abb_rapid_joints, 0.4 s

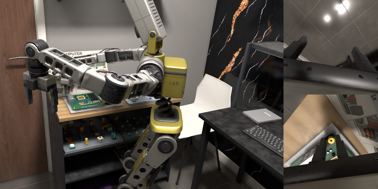R joints 73 27 -82 47 79 -81 -164, 586 -268 44, 0 -1 -100, 6 -100 1, 23. L joints 122 68 -102 81 -81 109 -98, 432 444 332, 0 0 -100, -92 38 0, 110. Torso joints 406. Base. Camera 37 1290 798, 4 -91 -41, -99 -7 7
T_ROB_R: MoveAbsJ [73.4,27.3,-81.6,46.8,78.5,-80.7,-164.0], vmax, fine, tool0;
T_ROB_R: g_MoveTo 22.9;
T_ROB_L: MoveAbsJ [121.8,67.6,-102.4,81.3,-80.6,108.7,-98.5], vmax, fine, tool0;
T_ROB_L: g_MoveTo 110.0;
Set_torso [406.2];
Set_base [0.0,0.0,0.0];

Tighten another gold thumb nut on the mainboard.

T_ROB_R: MoveAbsJ [73.4,27.3,-81.5,46.8,78.4,-80.7,-166.4], vmax, fine, tool0;
T_ROB_R: g_MoveTo 17.9;
